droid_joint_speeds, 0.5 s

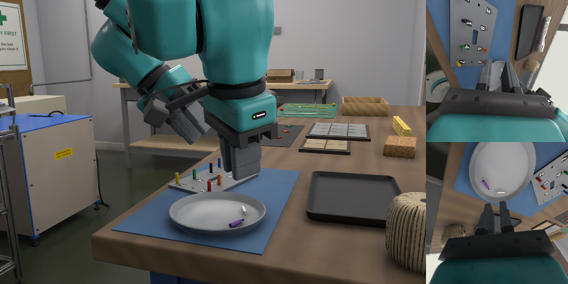R joints -19 38 110 -40 28 78, 642 -85 87, 24 10 -96, 42 89 20, 14. L joints -13 44 88 23 27 1, 722 57 106, 34 -55 -76, 7 -79 61, 22. Camera 249 -349 224, 77 60 -22, 62 -79 -2

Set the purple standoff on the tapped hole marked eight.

[0.05, 0.07, 0.29, -1.15, 0.00, 0.55, 0.86, 0.02, -0.02, 0.03, 0.18, -0.04, -0.07, 0.77]
